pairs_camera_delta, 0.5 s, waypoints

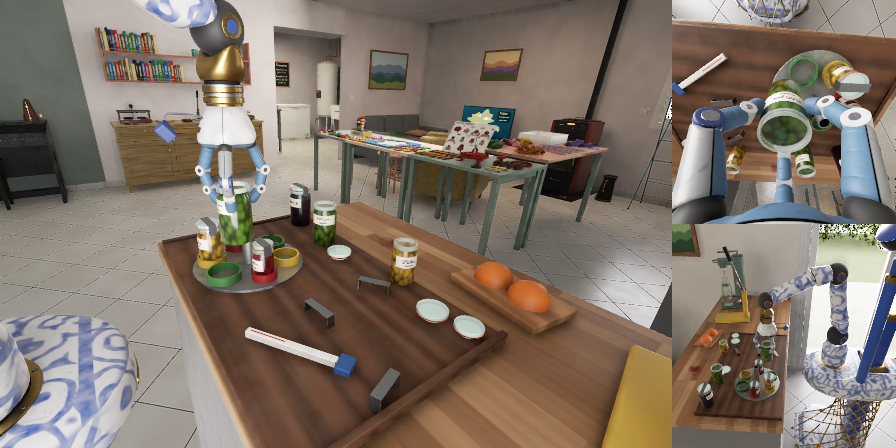R -174 -44 565, -2 93 37, -16 -37 91, 50, tips 0 -32 146, 28 17 146, -29 17 146. Base. Camera 366, 3 -92 -38

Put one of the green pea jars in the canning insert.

position x=-40 y=+48 z=+43 rotation rx=+0.3 ry=-2.4 rz=-0.8 grip=-15 thumb thumb_x=+0 thumb_y=+17 thumb_z=-6 index index_x=-21 index_y=-13 index_z=-9 middle middle_x=+21 middle_y=-13 middle_z=-9 | base forward=+0 left=+0 turn_left=+0.0
